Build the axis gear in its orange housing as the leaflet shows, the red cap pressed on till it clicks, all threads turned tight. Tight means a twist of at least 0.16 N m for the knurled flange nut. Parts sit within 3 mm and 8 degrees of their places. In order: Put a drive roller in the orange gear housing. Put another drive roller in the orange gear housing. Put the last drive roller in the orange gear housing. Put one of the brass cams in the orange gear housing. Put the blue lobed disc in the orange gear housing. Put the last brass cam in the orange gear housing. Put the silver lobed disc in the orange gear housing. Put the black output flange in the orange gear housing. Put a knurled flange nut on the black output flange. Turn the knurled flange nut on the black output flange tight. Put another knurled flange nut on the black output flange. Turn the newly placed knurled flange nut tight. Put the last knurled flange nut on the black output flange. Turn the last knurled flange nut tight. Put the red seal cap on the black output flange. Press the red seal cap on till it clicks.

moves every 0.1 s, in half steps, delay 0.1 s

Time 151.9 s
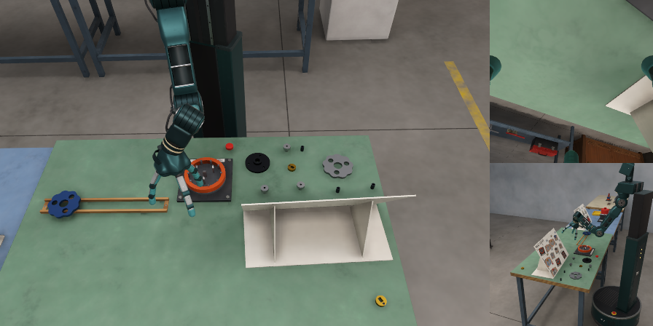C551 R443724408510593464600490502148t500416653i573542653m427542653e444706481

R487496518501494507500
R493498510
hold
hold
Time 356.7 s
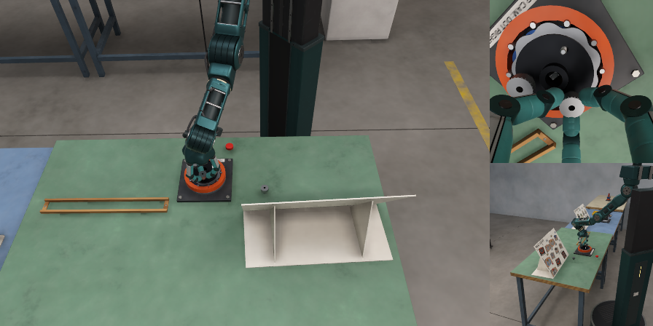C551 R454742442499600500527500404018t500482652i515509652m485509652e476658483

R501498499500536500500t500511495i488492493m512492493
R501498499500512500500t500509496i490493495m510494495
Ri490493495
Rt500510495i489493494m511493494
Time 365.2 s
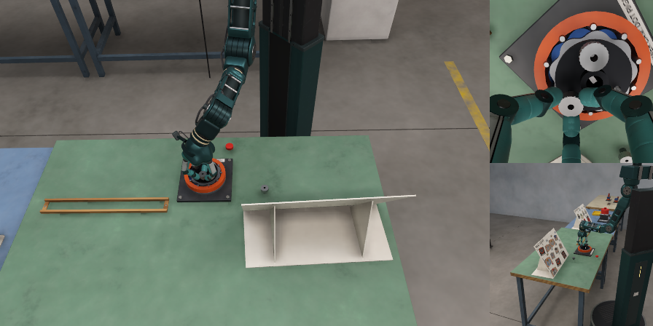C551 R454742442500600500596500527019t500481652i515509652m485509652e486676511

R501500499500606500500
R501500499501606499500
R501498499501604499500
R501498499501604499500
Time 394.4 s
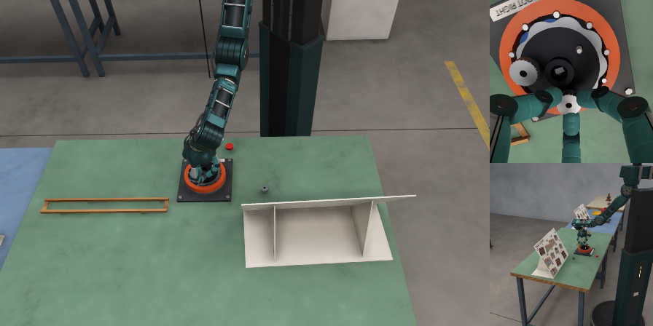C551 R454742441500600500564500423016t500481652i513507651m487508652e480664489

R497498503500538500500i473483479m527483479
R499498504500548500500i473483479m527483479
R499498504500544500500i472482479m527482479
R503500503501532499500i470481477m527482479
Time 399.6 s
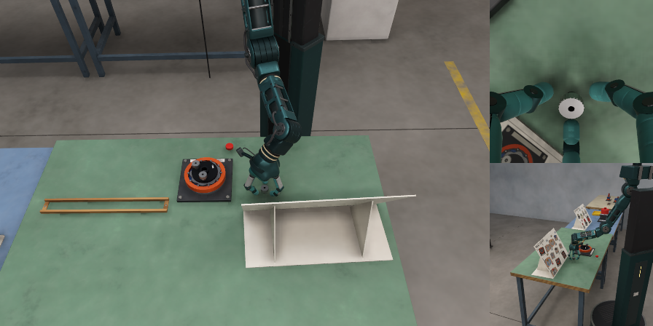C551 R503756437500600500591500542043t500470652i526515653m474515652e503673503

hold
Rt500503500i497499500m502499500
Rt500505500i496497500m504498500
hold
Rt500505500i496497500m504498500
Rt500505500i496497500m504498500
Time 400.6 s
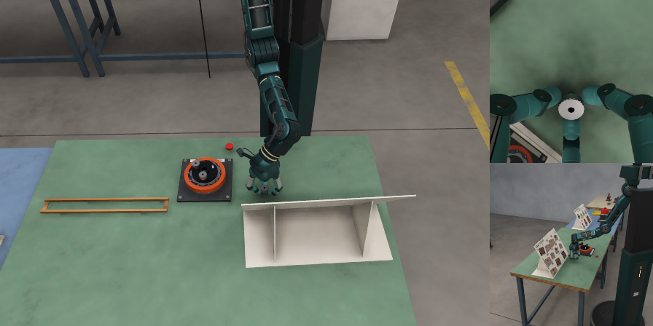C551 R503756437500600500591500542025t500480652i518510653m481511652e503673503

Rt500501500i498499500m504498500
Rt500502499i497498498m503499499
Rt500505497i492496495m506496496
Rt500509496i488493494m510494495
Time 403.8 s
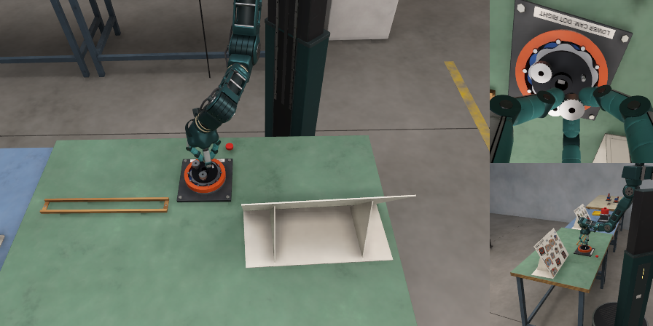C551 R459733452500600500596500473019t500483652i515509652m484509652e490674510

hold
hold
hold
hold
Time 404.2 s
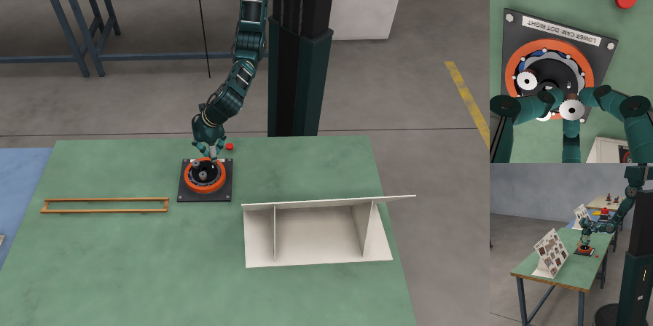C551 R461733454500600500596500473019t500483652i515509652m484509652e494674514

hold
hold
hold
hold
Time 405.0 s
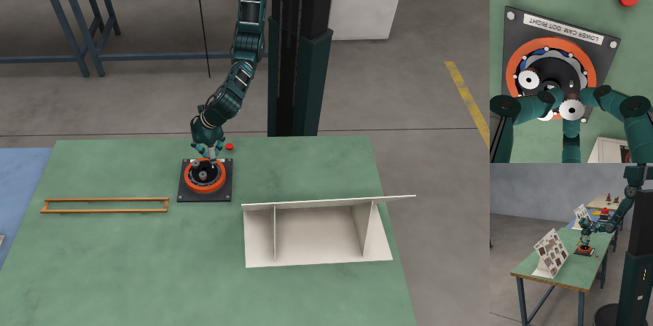C551 R461733453500600500596500473019t500483652i515509652m484509652e493674513

R494528494
R496528496i490493495
R497518497i490493495
R499506499i490493495
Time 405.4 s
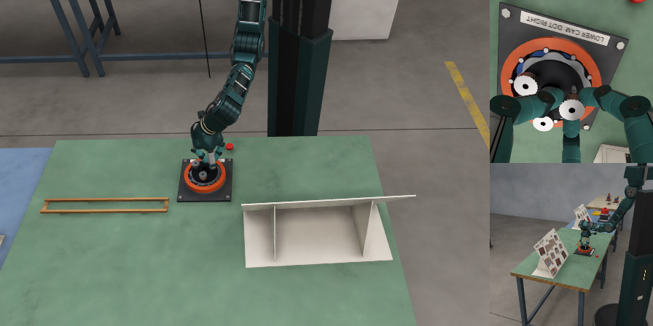C551 R460739453500600500596500473019t500483652i515509652m484509652e493673512

Ri490493495
Ri490493495
Ri490493495
R503500503i490493494
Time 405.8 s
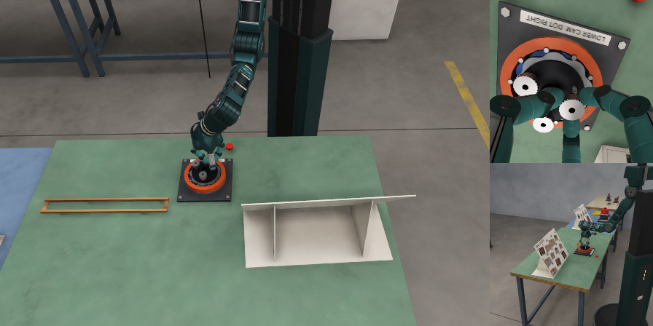C551 R460739453500600500596500473019t500483652i515509652m484509652e493673511

R506498506i490493494
R506498506i490493495
Ri490493495
Ri490493495
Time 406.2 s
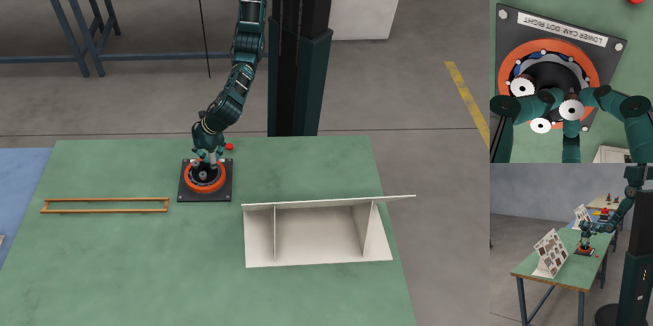C551 R461739453500600500596500473019t500483652i515509652m484509652e493674512

Ri490493495
Ri490493495
R499504501i490492495
R499508501i490492495
R499510501i490492495
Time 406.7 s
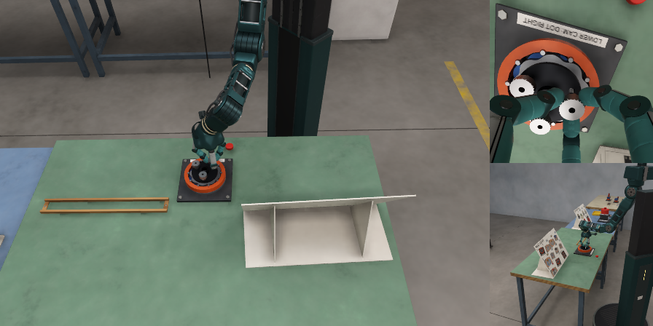C551 R461740454500600500596500473019t500483652i515509652m484509652e493674513

R500508500i490492494
R500510500i490492494
R500512500i490492494
Ri490492495
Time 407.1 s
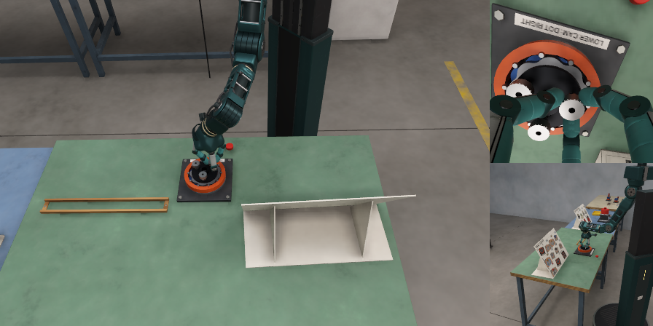C551 R461742454500600500596500473019t500483652i515509652m484509652e493674512

Ri490492495
Ri491493495
Ri490492494
Ri490492494
Ri491492495
Ri491492495
R500502503i491492495
Ri491492495
Ri491492495
Ri491492495
Ri491492495
R501502501501504499500i491492495
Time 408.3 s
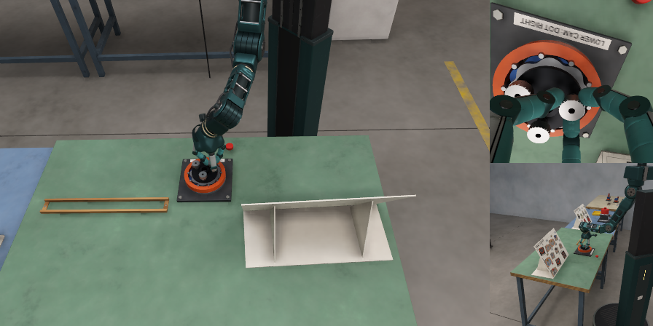C551 R461743454500600500596500473019t500483652i515509652m483510652e493674512

R501500501501518499500i491492495
R501500501500536500500i491492495
R501502501500554500500i491492495
R501502501500560500500i491492495
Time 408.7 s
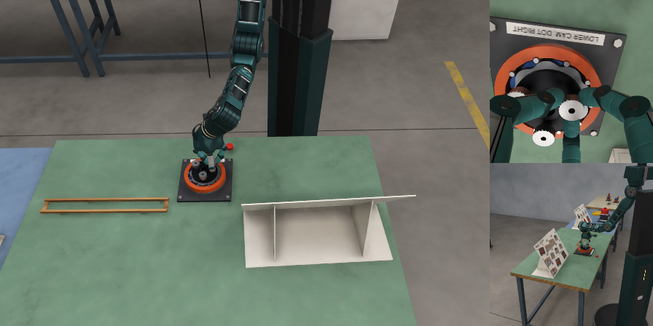C551 R461743454500600500590500456019t500483652i515509652m483510652e492672510

R501500501500550500500i491492495
R501500501501534499500i491492495
R503500500501516499500i491492495
Ri491492495
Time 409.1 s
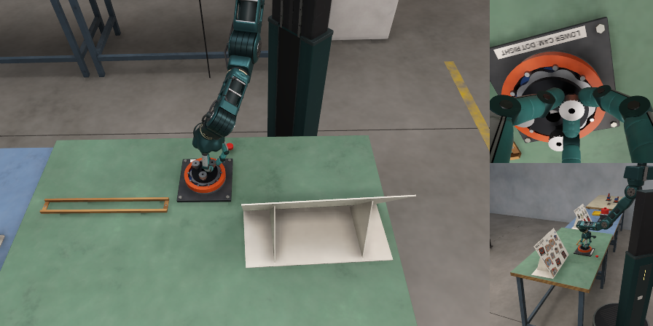C551 R461743454500600500570500429019t500483652i515509652m483510652e490668503

Ri491492495
Ri491492495
R501502501t500505498i495495497m506496497
Rt500501500i499499500m501499500
Rt500499500i501500500m499500500
Rt500498500i501501500m499501500
Rt500498500i502501500m498501500
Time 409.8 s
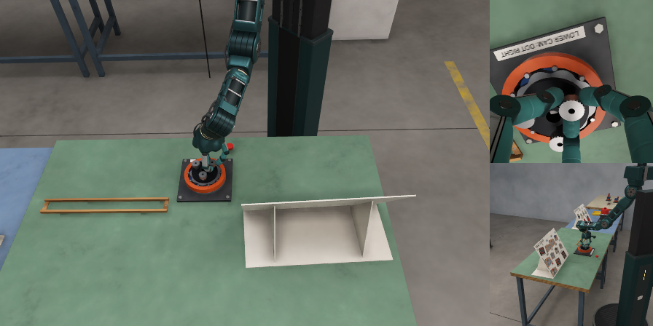C551 R461743454500600500570500429022t500482653i516509653m482511653e490668503

Rt500497500i503501500
Rt500496500i504502500m497502500
Rm497502499
Rm498501500
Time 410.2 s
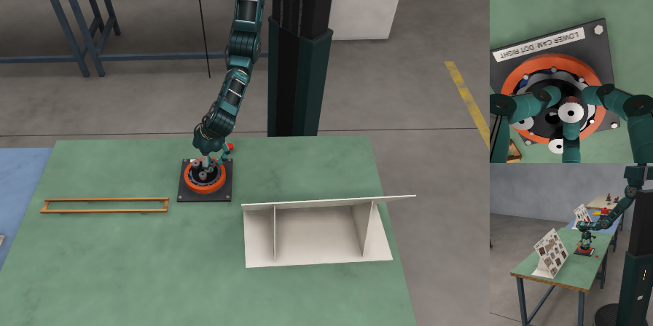C551 R461743454500600500570500429028t500478653i519511653m479512653e490668503

Rt500499500m501500500
Ri501501500
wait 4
R500498497
hold
hold
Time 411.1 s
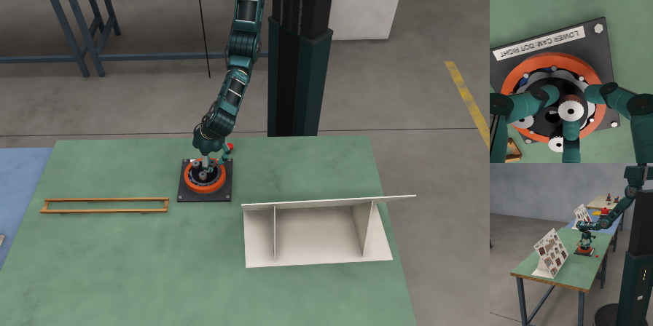C551 R461743453500600500570500429031t500476653i521512653m479512652e490668503

hold
R500498500
R500496500
R499496501
hold
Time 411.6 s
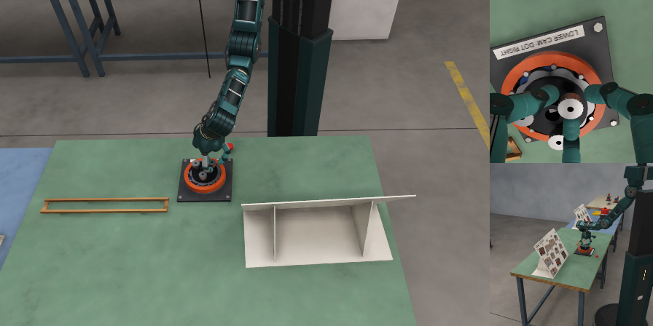C551 R461742453500600500570500429031t500476653i521512653m479512652e490668502

hold
hold
R500500500500502500500t500505500i495497500m504497500
R500500500500504500500
R500500500500506500500t500505500m504497500
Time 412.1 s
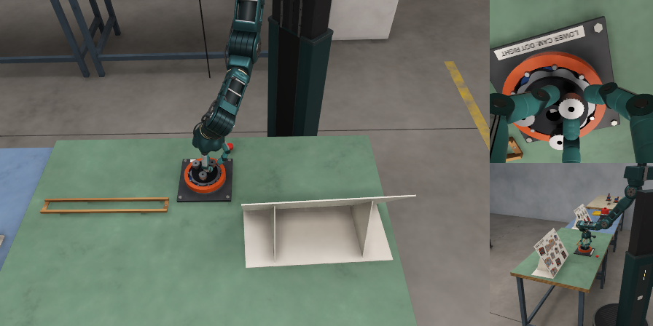C551 R461742453500600500570500428027t500479653i519511653m481511653e490668503

R500500500500510500500t500505500i495497500m505497500
R500500500500518500500t500501500i495497500m501500500
R500500500500526500500t500502499i498499499m502499499
R500500500500544500500t500507497i492496496m508495496
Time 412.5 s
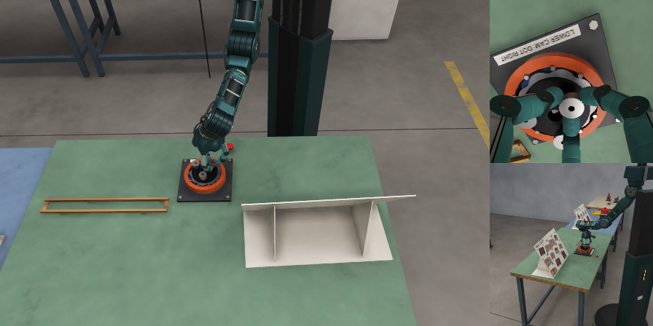C551 R461742453500600500562500421021t500481653i516509654m483510653e489667501

R499500499500566500500t500511495i488493493m513492493
R499500499500588500500t500511495i488493493m514492493
R499500499500604500500
R499500499500612497500t500511494i487492492m514492492
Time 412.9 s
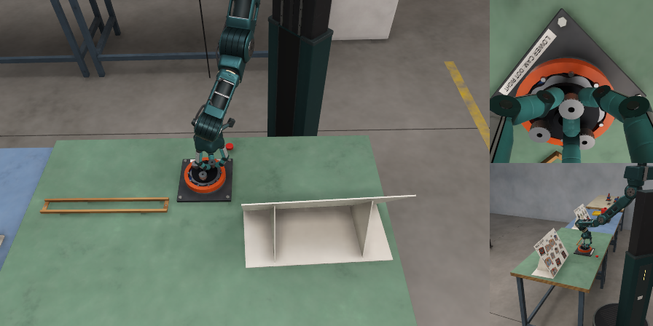C551 R461742453499600500512500401019t500482652i515508652m484509652e484661495

R499498499499616499500t500513494i485492491m516491491
R497498500500616500500i485491491
R497498500499614499500m516490491
R497498500499614499500
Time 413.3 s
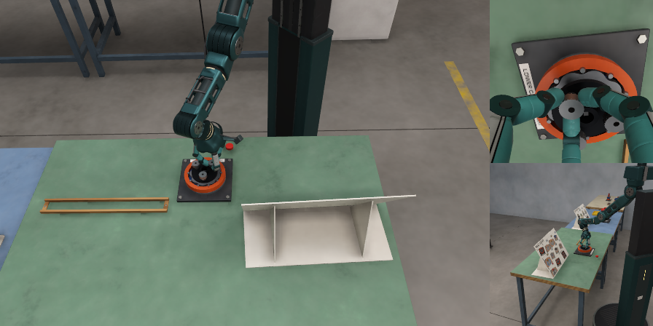C551 R461742453499600501433500426018t500483652i515508652m484509652e476657493

R497498500499616499500
R499498501499616499500
R499498501497616500500
R499498501499614501500
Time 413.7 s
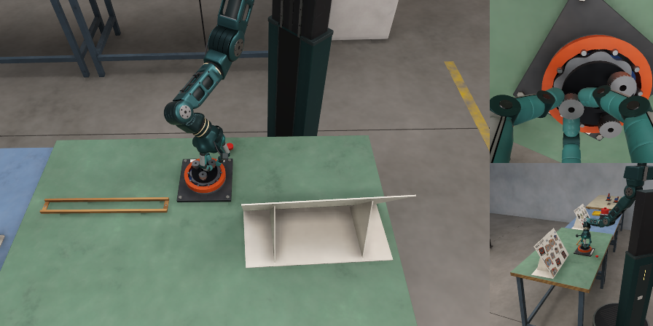C551 R461742453500600501400500503018t500483652i515508652m484509652e476666506

R500498503499616501500
R500498503497616500500
R500498503497616500500
R500498503499612501500
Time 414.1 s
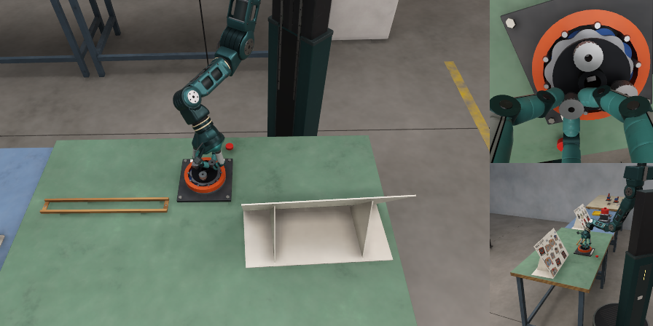C551 R461742453501600501437500578018t500483652i514508652m484509652e483675520

R501498504500608503500
R503498503497592503500
R501498501497572503500
R501496501499542501500
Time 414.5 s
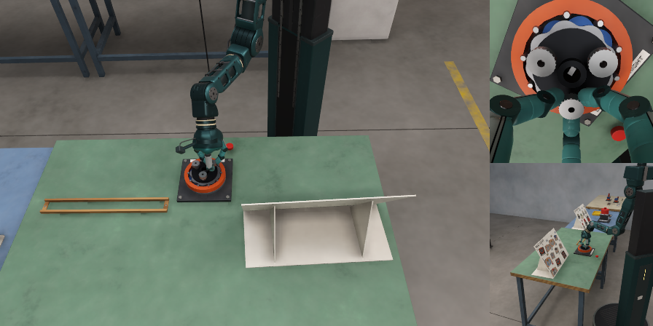C551 R461742453501600500506500600018t500483652i515508652m484509652e491679529

hold
hold
hold
R501496501500492503500t500507497i491495496m509494496
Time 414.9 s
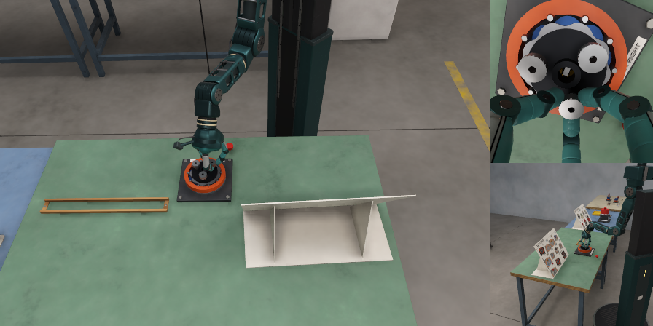C551 R460742453501600500518500598018t500483652i515508652m484509652e493679530

R501498501500480503500t500501500i499499500m501499500
R501498501500454500500t500499500i501500500m499500500
R501498501500428500500t500499500i501501500m499501500
R500500503500406500500t500498499i501501499m498501499
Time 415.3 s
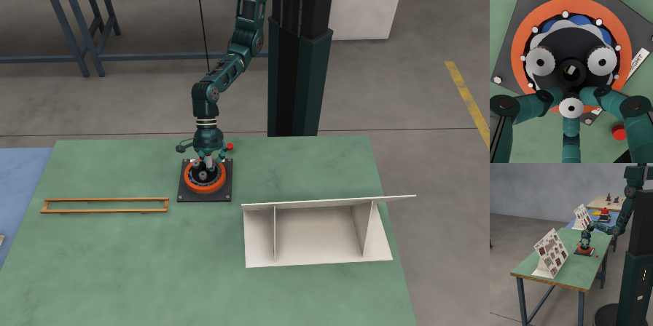C551 R461742453501600500494500600022t500481653i517510653m483510653e491679529

R497500500500392500500t500498499i501501499m497502499
R497500497500384500500t500496499i504502499m496502500
R499498496500384500500t500496500i504502500
R500498494499384499500
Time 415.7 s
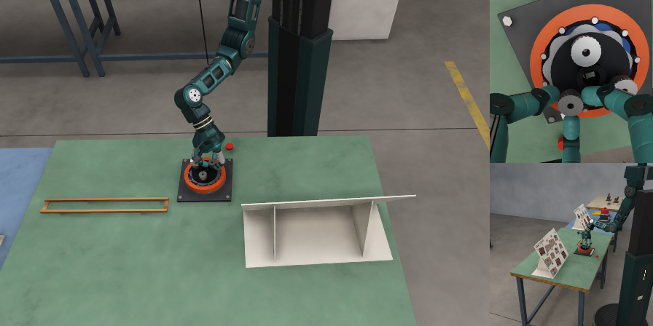C551 R461742454500600500423499564028t500477652i519511652m481511652e484676521

R500500497500384500500t500499500
R499500499500384500500t500501500
R500500500503384500500t500501500
R499500501503384500500
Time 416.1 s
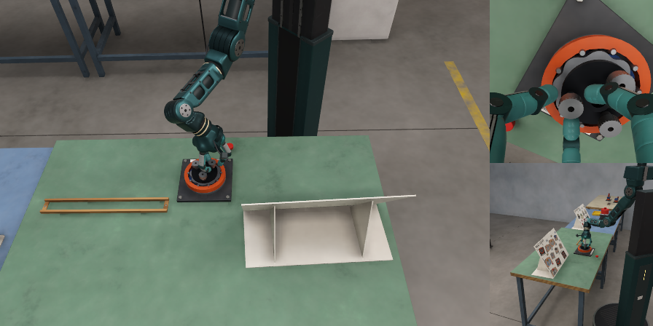C551 R461742453500600499401500483032t500476652i521512652m479512652e477667507

R500498500501382501500
R501498499500384500500
R501498499501384501500
R500500500501384501500
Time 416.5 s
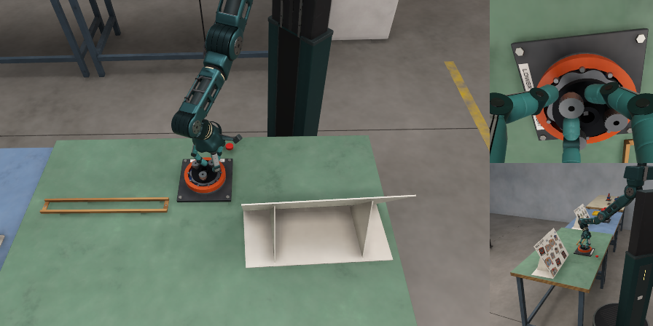C551 R461742454501600500449500414032t500476652i521512652m479512652e476657494

R500500492497382500500
R501502499499382501500
R501500499500384503500
R500500500500384503500
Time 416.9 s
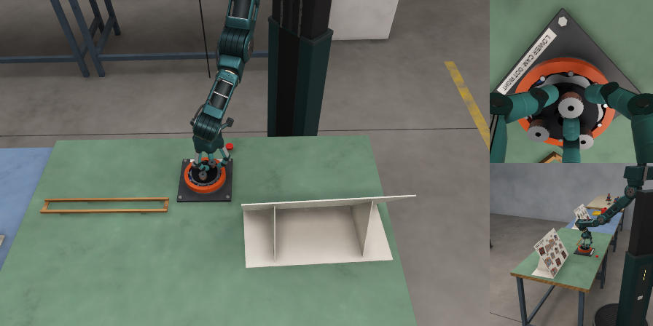C551 R461742453501600500534499406032t500476652i521512652m479512652e484661495

R500500500499384501500
R500500503499384501500
R501500501499384501500
R500502500499384501500
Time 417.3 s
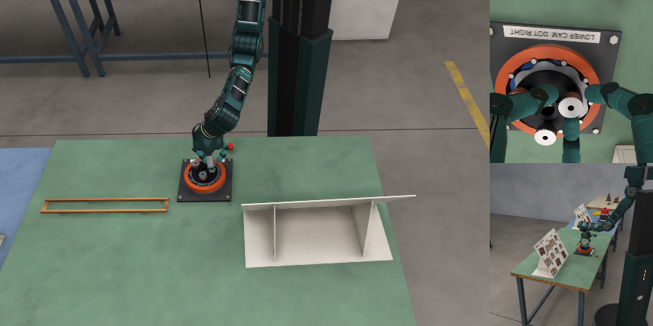C551 R461742453501600501594499465032t500476652i521512652m479512652e492671508

R500502500497384500500
R500500500497386500500
R500500500497390500500
R500500500497406500500
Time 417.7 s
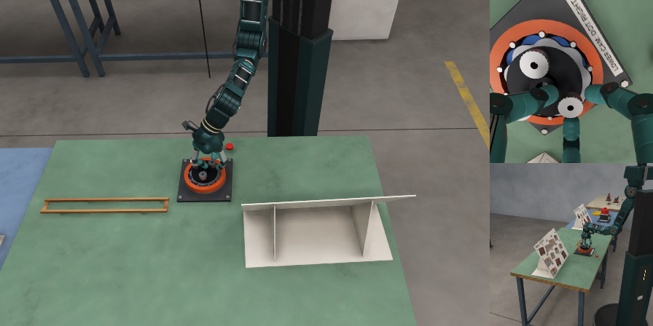C551 R461742453500600502587499548032t500476652i521512652m479512652e495678523

R499500499497428500500
R499500499497458500500
hold
hold
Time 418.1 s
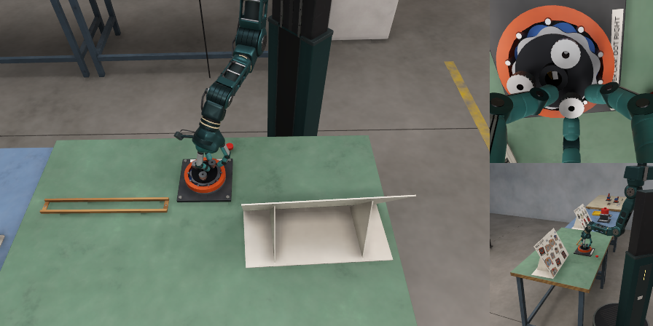C551 R461742453500600500558500582032t500476652i521512652m479512652e494679529

hold
Rt500505500i496498500m504498500
R500500500500504500500
R500500500500508500500t500505500i496497500m504497500
R500500500500510500500t500505500i496497500m504497500
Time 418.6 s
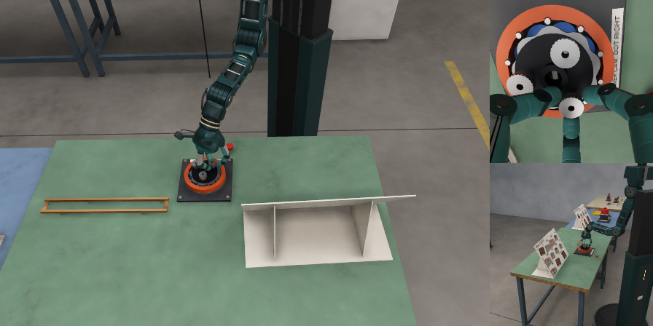C551 R461742453500600500559500580025t500480652i519511653m482510653e495680529

R500500500500516500500t500505500i496497500m505497500
R500500500500526500500t500499500i496497500m500500499
R501500501500546500500t500503498i496498498m505497497
R501500501501566499500t500508496i490494494m511494494
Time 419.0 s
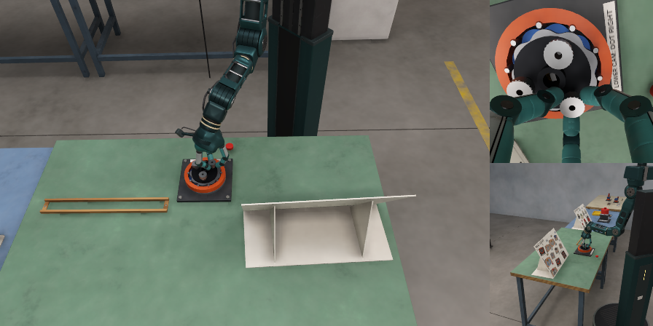C551 R461742453500600500572500569021t500481653i516509653m483510653e495679528

R501500501501588499500t500512495i489493493m512493494
R500500500500606500500t500512495i488493493m512493494
R501500501500614500500t500513494i487492493m513492493
R501500501500616500500t500513494i485491492m515491492
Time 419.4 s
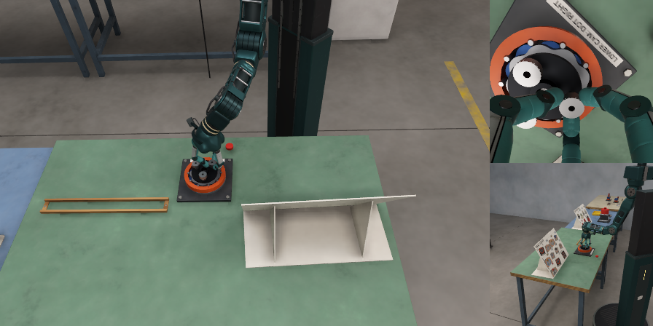C551 R461742453500600500600500508019t500482652i515509652m485509652e494677520

R500500500501616499500t500514493i485491491
R501498499501614499500i485491491
R501498499501614499500i485491491m515491492
R501498499501616499500
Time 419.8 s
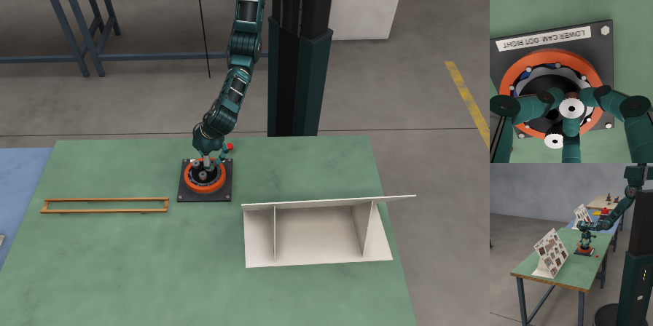C551 R461742453500600499570499429018t500482652i515509652m485509652e491669505

R501498499501614499500
R500498500501614499500
R500498500500616500500
R500498500500616500500
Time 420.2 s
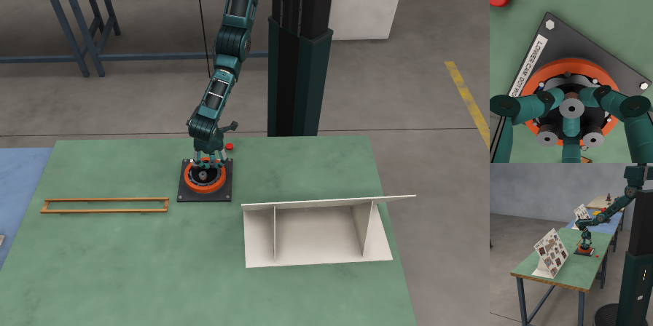C551 R461742453500600500492500400018t500483652i515509652m485509652e482659493

R500498500499616499500
R500498500499614499500
R499498499499614499500
R499498499499614499500
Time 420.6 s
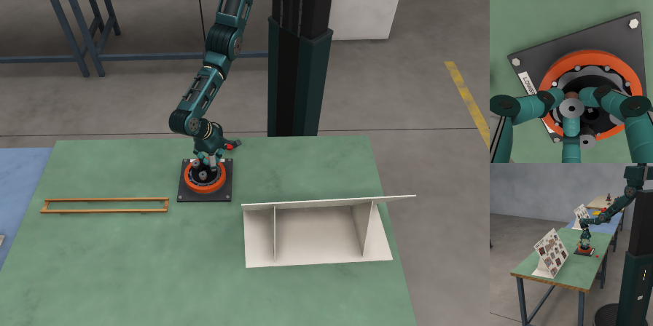C551 R461742453499600500419500442018t500483652i515509652m485509652e475659496

R500498500499616499500
R500498500499616499500t500513494i485490491m514490492
R500498500500614500500i485490491m514490492
R499498501499614501500i485490491m514490492
